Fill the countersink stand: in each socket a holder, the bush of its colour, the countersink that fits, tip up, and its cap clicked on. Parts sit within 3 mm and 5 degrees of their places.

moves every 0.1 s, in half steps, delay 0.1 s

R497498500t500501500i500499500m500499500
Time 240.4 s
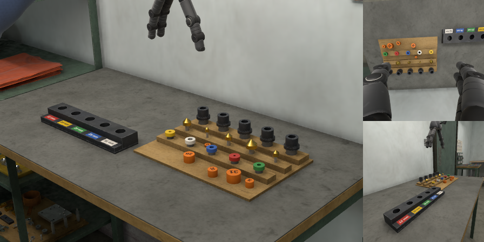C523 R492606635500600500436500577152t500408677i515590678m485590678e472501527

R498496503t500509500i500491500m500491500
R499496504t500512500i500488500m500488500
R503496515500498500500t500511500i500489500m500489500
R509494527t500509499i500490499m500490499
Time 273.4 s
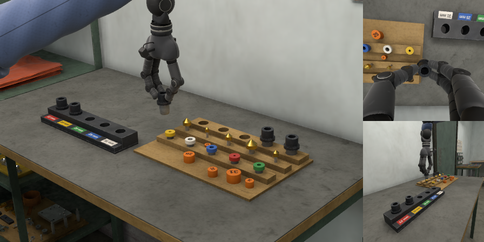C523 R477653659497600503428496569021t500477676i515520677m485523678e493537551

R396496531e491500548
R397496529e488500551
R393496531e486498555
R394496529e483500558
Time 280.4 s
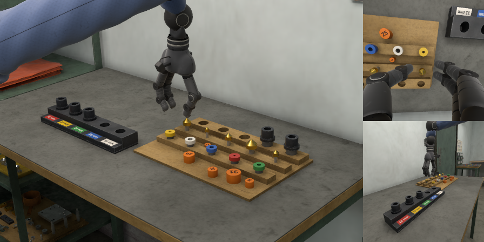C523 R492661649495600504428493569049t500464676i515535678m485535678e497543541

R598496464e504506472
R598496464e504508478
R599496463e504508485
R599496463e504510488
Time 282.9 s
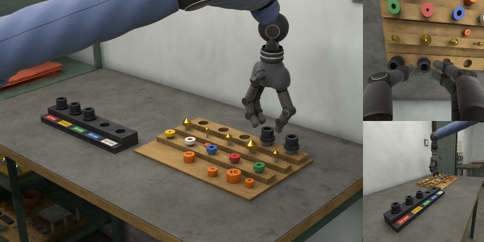C523 R551667627497600503428495569041t500467676i515531678m485531678e500549533

R496514499t500504500i500496500m500495500
R496506499t500504500i500496500m500495500
Ri500496500m500495500
R497498500t500504501i500496501m500501500
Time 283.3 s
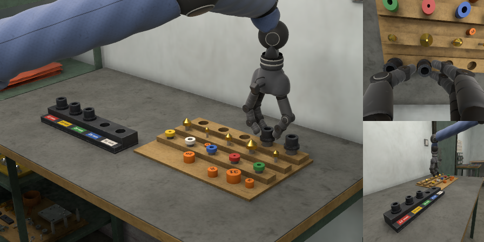C523 R551671627497600503428495569032t500471676i515527678m485526678e500551533

Rt500503501i500496501m500501500
Rt500504500i500496500
Rt500505500i500494500
Rt500501500i500499500m500499500
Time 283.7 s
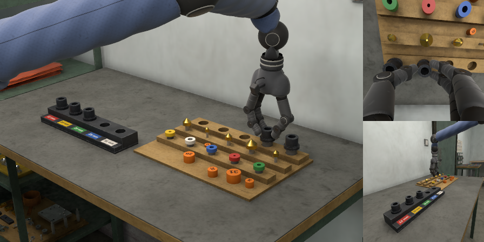C523 R551671627497600503428495569027t500475677i515523679m485526678e500551533

R497492500t500509497i500493498m500492498
R496484502t500519492i500486494m500484495
R492466504t500527488i500479491m500478492e496488505
R485446503t500527487i500481492m500476491e492474501
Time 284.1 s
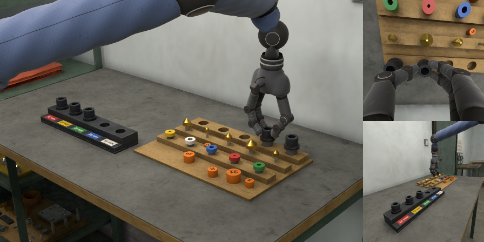C523 R551670627497600503428495569022t500478676i515519678m485525678e500551533

R468432508m500475490e490470497
R452428513e490470497
R434444520e491476498
R416462527e493484500
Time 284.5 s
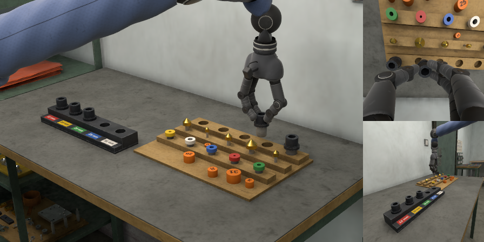C523 R545658629497600503428496569019t500479675i515518677m485525678e498544531

R404482530e496492502
R398490530e499496504
R396494531e500498507
R392496533e500500510
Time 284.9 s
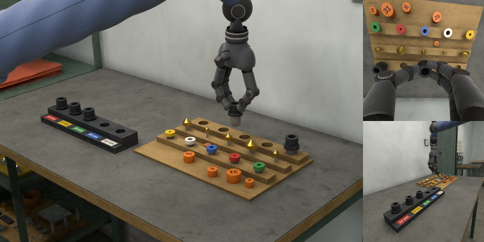C523 R527654635498600503428496569019t500479675i515518677m485525678e496541531

R392496533e499500517
R392496533e499498522
R393496531e499498524
R393494531e499498527
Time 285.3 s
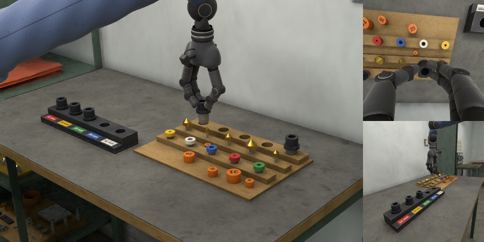C523 R504654642498600503428496569019t500479675i515518677m485525678e496539534

R393494531e497498533
R393496531e496498538
R392496533e495498542
R394496532e496500545
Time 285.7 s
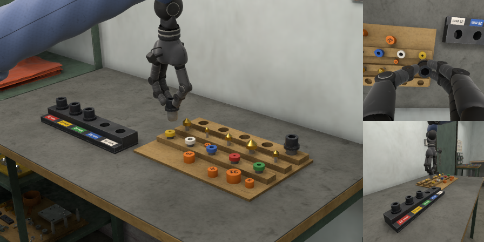C523 R482654648498600503428496569019t500479675i515518677m485525678e495537541

R393496531e493498548
R396494531e491496551
R396494531e489494554
R397496532e486496557
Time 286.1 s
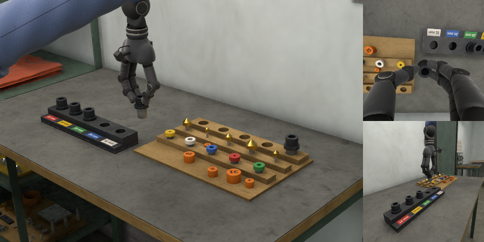C523 R460654655498600503428496569019t500479675i515518677m485525678e492536553

R404496530e487500556
R415496525e488500549
R437498517i500484494m500474489e492502537
R455504513e496506525
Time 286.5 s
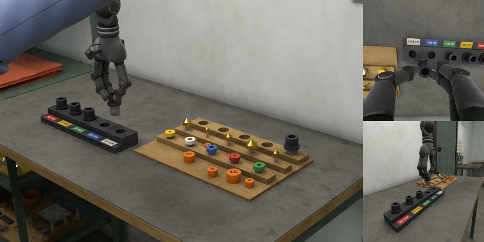C523 R441654661498600503428496569019t500479675i515517677m485525678e489534566

R474512508e502514517
R486518502e505516509
R494520501e508516503
R497518500502498501500e507516500
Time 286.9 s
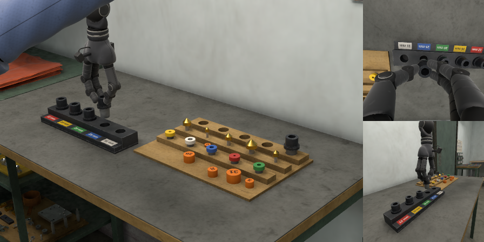C523 R435657663497600503428496569019t500479675i515517677m485525678e488535571

R497512500
R497504500
hold
hold
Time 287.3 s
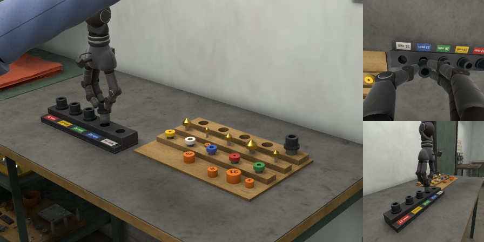C523 R435661663496600504428495569019t500479675i515517677m485525678e489537572

hold
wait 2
R494498498
R492502497
R494504498
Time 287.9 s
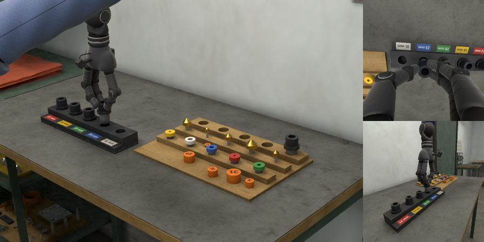C523 R434661662496600504428495569019t500479675i515517677m485525678e489538571

R496504499
R496502499
R497502500
R498504499
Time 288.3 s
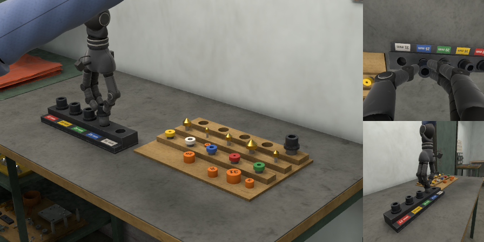C523 R434662662496600504428495569019t500479675i515517677m485525678e489539572

R498504499
R497502500
hold
hold
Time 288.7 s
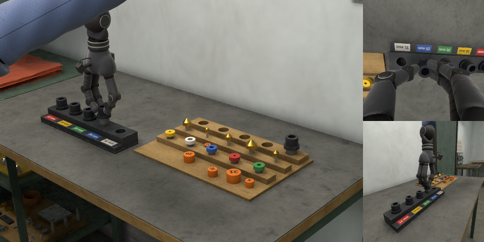C523 R434664662496600504428495569019t500479675i515517677m485525678e489540572

hold
R496502499
R497508498501502498500
R497518498
R497520500503500500500
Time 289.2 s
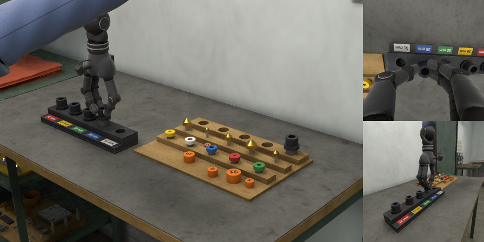C523 R434666662497600504428495569019t500479675i515517677m485525678e490541573

R497520500
R498514499
R497506500
Rt500525488i500485494m500473488
